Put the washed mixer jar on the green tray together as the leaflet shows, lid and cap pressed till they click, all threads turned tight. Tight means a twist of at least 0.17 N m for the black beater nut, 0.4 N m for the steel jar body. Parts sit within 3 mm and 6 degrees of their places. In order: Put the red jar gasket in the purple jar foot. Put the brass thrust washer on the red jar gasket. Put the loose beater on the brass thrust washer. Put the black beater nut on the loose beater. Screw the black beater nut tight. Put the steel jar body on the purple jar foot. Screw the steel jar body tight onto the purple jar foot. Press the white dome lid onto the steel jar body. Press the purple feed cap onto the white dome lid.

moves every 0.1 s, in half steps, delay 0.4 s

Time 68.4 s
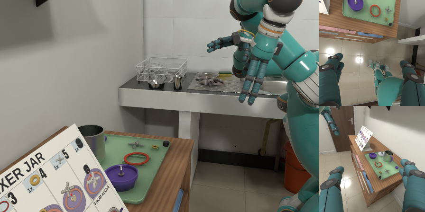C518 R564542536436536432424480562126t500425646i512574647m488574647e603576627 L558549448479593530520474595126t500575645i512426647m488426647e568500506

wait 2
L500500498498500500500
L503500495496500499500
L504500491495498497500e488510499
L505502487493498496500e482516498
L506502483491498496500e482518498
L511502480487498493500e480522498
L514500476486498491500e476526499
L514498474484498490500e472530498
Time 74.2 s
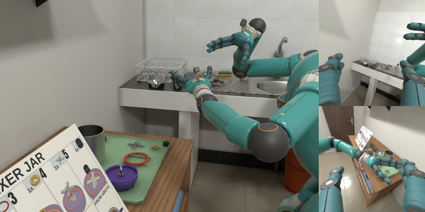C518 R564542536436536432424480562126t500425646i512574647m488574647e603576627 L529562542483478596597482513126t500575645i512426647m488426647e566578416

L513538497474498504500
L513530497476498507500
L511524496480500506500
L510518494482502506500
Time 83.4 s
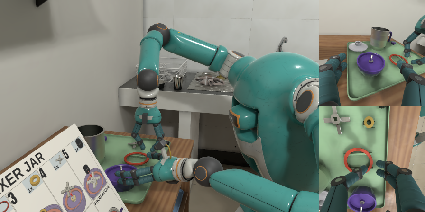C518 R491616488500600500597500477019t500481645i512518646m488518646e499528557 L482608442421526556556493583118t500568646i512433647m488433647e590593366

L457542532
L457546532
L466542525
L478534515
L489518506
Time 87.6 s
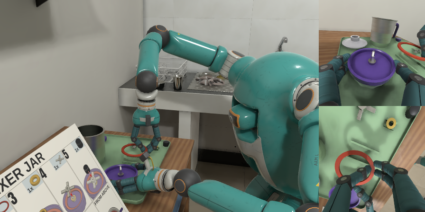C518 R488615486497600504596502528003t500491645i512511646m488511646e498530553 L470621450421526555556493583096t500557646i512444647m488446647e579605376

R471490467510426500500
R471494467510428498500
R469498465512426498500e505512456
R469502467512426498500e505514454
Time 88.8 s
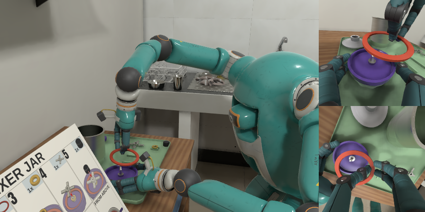C518 R470607466486598515463481591003t500491645i512511646m488511646e500537528 L470621450421526555556493583096t500557646i512444647m488446647e579605376

R499502496500494502500
hold
Rt500507497i500493497
hold
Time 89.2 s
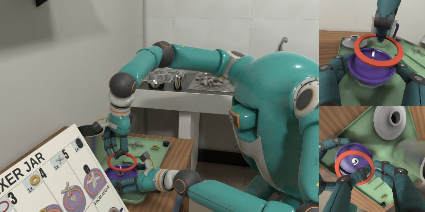C518 R466609461484597517433477570003t500491645i512511646m488511646e502542520 L470621450421526555556493583096t500557646i512444647m488446647e579605376

hold
R496508499
R492518497
R492524497502500502500
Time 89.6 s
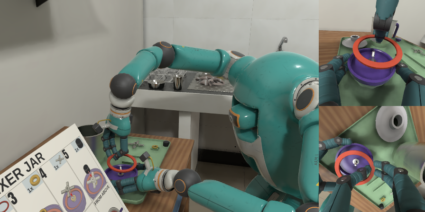C518 R466609461483597517432476570003t500491645i512511646m488511646e502542521 L470621450421526555556493583096t500557646i512444647m488446647e579605376

R496524497
R501520496
R503518496
hold
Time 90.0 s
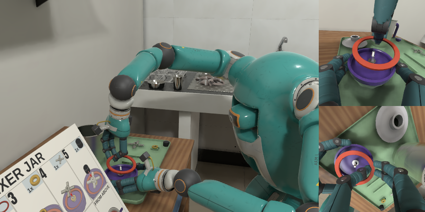C518 R465611461483597516432477570003t500491645i512511646m488511646e502543520 L470621450421526555556493583096t500557646i512444647m488446647e579605376

hold
hold
Rt500503499i500497499m500497499
R500502500t500499500i500499500m500499500
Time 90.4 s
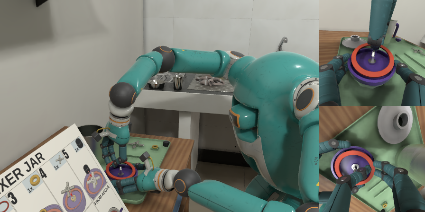C518 R465615460482597517432475569003t500491645i512511646m488511646e502546519 L470621450421526555556493583096t500557646i512444647m488446647e579605376

Rt500499500i500502500m500502500
Rt500498500i500503500m500503500
Rt500497500i500504500m500505500
Rt500493500i500505500m500505500
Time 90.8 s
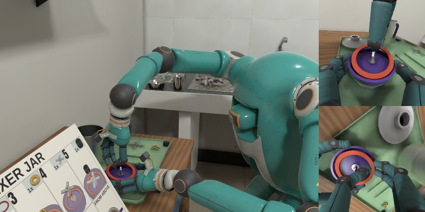C518 R465616460482597517432475569003t500490645i512511646m488511646e502546519 L470621450421526555556493583096t500557646i512444647m488446647e579605376

Rt500491500m500503500
Rt500491500i500502500
Rt500491500
Rt500492501
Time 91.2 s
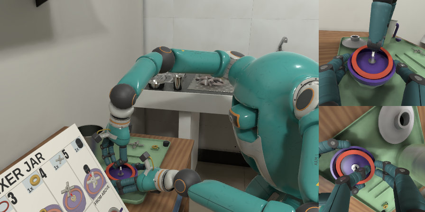C518 R465616460482597517432475570008t500489645i512514646m488514646e502546519 L470621450421526555556493583096t500557646i512444647m488446647e579605376

R503502496t500492501
R503502496498500498500t500492502
R500502498495500495500
R498500500490500488500t500493503
R495498503484498483500
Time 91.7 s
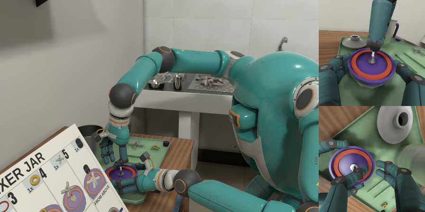C518 R465616460482597517433475570016t500484644i512517646m488516646e502546519 L470621450421526555556493583096t500557646i512444647m488446647e579605376

R491498509481500481500
R486500514482500483500t500501500
R481506517490500488500t500505499
R486512514495500493500t500506499
